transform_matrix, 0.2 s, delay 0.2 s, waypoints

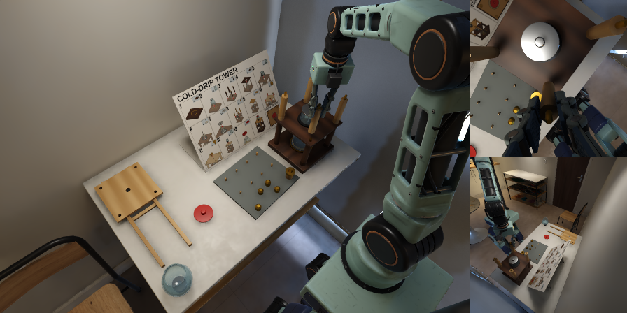R 399 -231 281, 1 -1 -100, -66 -75 0, 21. Base. Camera 79 401 914, 45 -41 -80, -67 -75 1
matrix: 0.752 -0.659 0.007 0.399 -0.659 -0.752 -0.007 -0.231 0.010 0.000 -1.000 0.281; gripper: 0.021
base: 0.000 0.000 0.000

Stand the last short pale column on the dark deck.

matrix: 0.749 -0.663 0.003 0.394 -0.663 -0.749 0.000 -0.227 0.002 -0.002 -1.000 0.277; gripper: 0.011
base: 0.000 0.000 -0.001
